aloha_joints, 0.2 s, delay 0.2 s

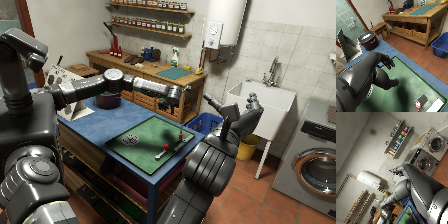R joints 52 68 -5 103 -81 43 -95, 490 -335 1397, 36 92 15, 93 -36 0, 96, tips 15 -12 123, 21 106 124, 4 106 125, -13 107 122, -28 104 102. L joints 100 12 -109 51 66 -102 139, 649 234 1032, 29 14 -95, 15 -98 -10, 39, tips 15 -20 125, 24 -74 125, 6 -74 125, -10 -40 66, -21 -39 59. Torso joints 313. Base. Camera 135 -651 1591, 43 76 -48, 89 -46 8
[1.750, 0.206, -1.895, 0.896, 1.147, -1.787, 2.422, 0.41, 0.015, -0.020, 0.125, 0.024, -0.074, 0.125, 0.006, -0.074, 0.125, -0.010, -0.040, 0.066, -0.021, -0.039, 0.059, 0.908, 1.181, -0.087, 1.795, -1.418, 0.744, -1.662, 1.00, 0.015, -0.012, 0.123, 0.021, 0.106, 0.124, 0.004, 0.106, 0.125, -0.013, 0.107, 0.122, -0.028, 0.104, 0.102, 0.313, 0.000, 0.000, 0.000]

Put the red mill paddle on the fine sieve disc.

[1.731, 0.182, -1.896, 0.870, 1.134, -1.774, 2.428, 0.41, 0.015, -0.020, 0.125, 0.024, -0.074, 0.125, 0.006, -0.074, 0.125, -0.010, -0.040, 0.066, -0.021, -0.039, 0.059, 0.908, 1.181, -0.087, 1.795, -1.418, 0.743, -1.662, 1.00, 0.015, -0.012, 0.123, 0.021, 0.106, 0.124, 0.004, 0.106, 0.125, -0.013, 0.107, 0.122, -0.028, 0.104, 0.102, 0.313, 0.000, 0.000, -0.001]
